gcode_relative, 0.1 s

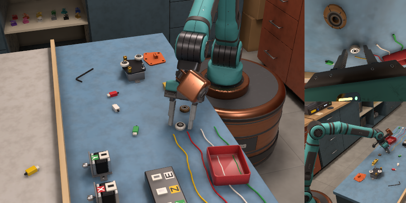R 860 274 16, 42 14 -90, -33 94 0, 49. Camera 1588 763 698, -64 -52 -57, -62 78 -2

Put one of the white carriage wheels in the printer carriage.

G91 G1 X-0.1 Y0.3 Z0.3 A0.4 B0.3 C0.0 S8.8
